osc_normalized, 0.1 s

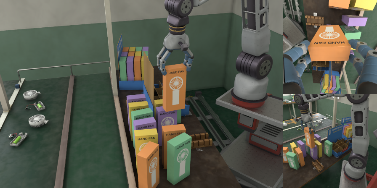R 732 -136 398, -5 -9 -100, 87 -50 0, 81, tips 18 -49 147, 18 48 147, -18 48 147, -18 -49 147. Base. Camera 1546 492 834, -62 -63 -47, -70 72 -4

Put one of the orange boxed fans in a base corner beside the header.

[-0.104, -0.094, 0.018, -0.003, 0.004, 0.106, -0.05, 0.000, 0.000, 0.000, 0.000, 0.000, 0.000, 0.000, 0.000, 0.000, 0.000, 0.000, 0.000, 0.000, 0.000, 0.000]
